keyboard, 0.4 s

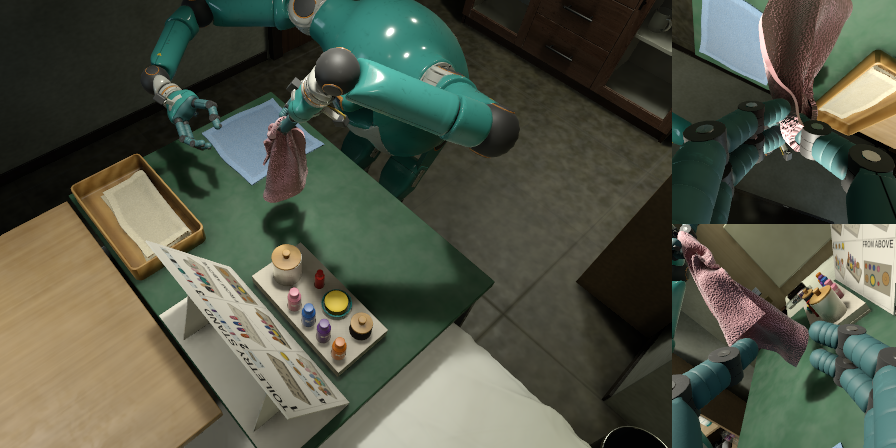R -256 859 867, 68 4 -73, -58 64 -50, 37, tips 0 -28 145, 12 26 146, -12 27 147. L -61 701 757, -38 83 42, -45 23 -86, 0, tips 0 9 146, 12 -4 146, -12 -4 148. Base. Camera 1057, 4 81 58, 100 -5 0

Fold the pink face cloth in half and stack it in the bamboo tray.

R> x1
